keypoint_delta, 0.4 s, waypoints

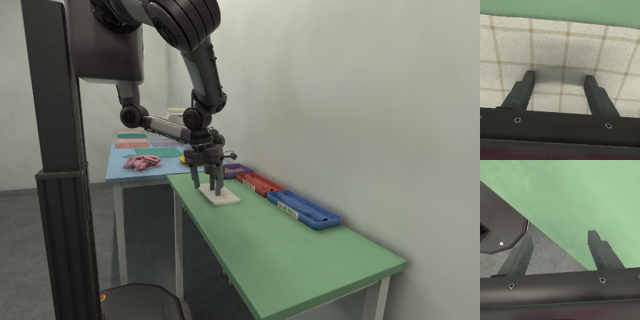R -90 238 742, 16 98 8, 95 -13 -27, 70. L -96 351 1012, 0 100 0, 42 0 -91, 63. Base. Camera 365, 1 21 98, 100 -3 0

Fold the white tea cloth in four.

R500500500 L499502500497499507504499492 B500500500
